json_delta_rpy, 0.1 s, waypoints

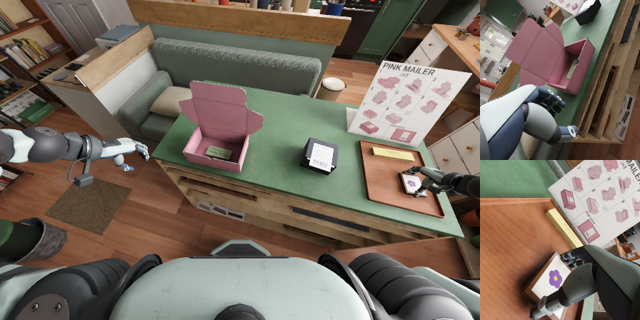R 382 -664 869, 0 1 -100, 98 -20 0, 81, tips 13 -12 103, 17 87 105, 3 85 105, -11 85 102. L 385 318 1016, 1 0 -100, -77 64 0, 36, tips 13 -15 104, 17 -64 105, 3 -64 105, -11 -64 102. Base. Head 0 57. Camera 122 -1 1440, 54 0 -84, 0 -100 0

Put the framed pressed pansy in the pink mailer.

{"right": {"position": {"x": 1.3, "y": 0.2, "z": 67.4}, "rotation": {"roll": -0.2, "pitch": -0.3, "yaw": 0.3}, "grip": 0.88, "thumb": {"thumb_x": -0.2, "thumb_y": 30.6, "thumb_z": 4.1}, "index": {"index_x": -0.8, "index_y": -12.8, "index_z": 2.9}, "middle": {"middle_x": 0.1, "middle_y": -14.4, "middle_z": -0.2}, "ring": {"ring_x": 0.8, "ring_y": -4.6, "ring_z": 0.9}}, "left": {"position": {"x": -0.4, "y": 0.3, "z": 0.2}, "rotation": {"roll": -0.3, "pitch": 0.3, "yaw": -0.1}, "grip": 0.46, "thumb": {"thumb_x": 0.1, "thumb_y": 0.0, "thumb_z": 0.0}, "index": {"index_x": 0.3, "index_y": -0.4, "index_z": 0.2}, "middle": {"middle_x": 0.1, "middle_y": -0.6, "middle_z": -0.1}, "ring": {"ring_x": -0.5, "ring_y": -0.3, "ring_z": 0.4}}, "base": {"forward": 0.0, "left": 0.3, "turn_left": 0.0}, "head": {"pan": 0.1, "tilt": -0.9}}
